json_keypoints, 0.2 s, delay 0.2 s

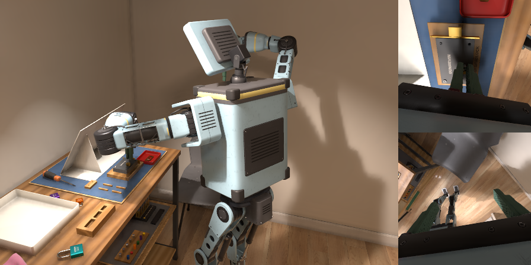R 436 -362 1259, 0 0 -100, 0 -100 0, 110. L 422 332 944, 1 1 -100, -92 -39 -1, 8. Base. Camera -921 972 1728, 71 -58 -40, -62 -79 3
{"right": {"points": [435.7, -362.4, 1379.3, 435.8, -297.3, 1259.4, 435.8, -427.3, 1259.3]}, "left": {"points": [420.9, 330.8, 1063.8, 409.6, 326.3, 943.6, 435.2, 337.2, 944.0]}, "base": [0.0, 0.0, 0.000]}

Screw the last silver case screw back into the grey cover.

{"right": {"points": [435.6, -362.2, 1379.4, 435.6, -297.0, 1259.5, 435.7, -427.0, 1259.4]}, "left": {"points": [436.1, 297.6, 1056.6, 428.5, 294.4, 936.5, 446.9, 302.3, 936.8]}, "base": [-0.1, 0.0, 0.000]}
